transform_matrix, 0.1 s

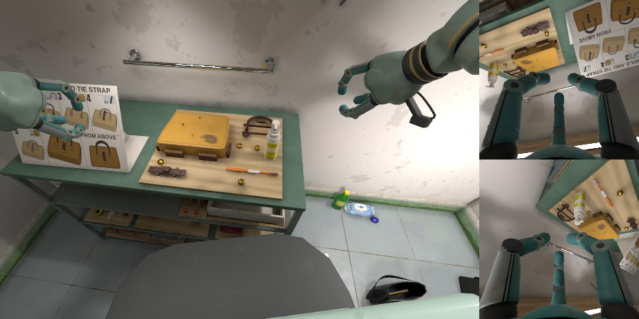R 478 -299 348, 60 12 -79, -4 99 12, 31, tips 0 -25 147, 19 11 147, -20 11 147. L 477 302 348, 60 -13 -79, 4 99 -13, 34, tips 0 25 147, 22 -13 146, -22 -13 146. Base. Head -6 50. Camera 101 -8 624, 63 -7 -77, -11 -99 0
right matrix: -0.798 -0.043 0.601 0.478 0.041 0.991 0.124 -0.299 -0.601 0.124 -0.790 0.348; gripper: 0.031; thumb: 0.000 -0.025 0.147; index: 0.019 0.011 0.147; middle: -0.020 0.011 0.147
left matrix: -0.797 0.044 0.602 0.477 -0.042 0.991 -0.128 0.302 -0.602 -0.127 -0.788 0.348; gripper: 0.034; thumb: 0.000 0.025 0.147; index: 0.022 -0.013 0.146; middle: -0.022 -0.013 0.146
base: 0.000 0.000 0.000
head: -0.107 0.875

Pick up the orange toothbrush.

right matrix: -0.798 -0.043 0.602 0.478 0.041 0.991 0.124 -0.299 -0.602 0.124 -0.789 0.348; gripper: 0.020; thumb: 0.000 -0.019 0.147; index: 0.014 0.008 0.147; middle: -0.015 0.008 0.147
left matrix: -0.797 0.045 0.602 0.477 -0.041 0.991 -0.128 0.302 -0.603 -0.127 -0.788 0.348; thumb: 0.000 0.025 0.146
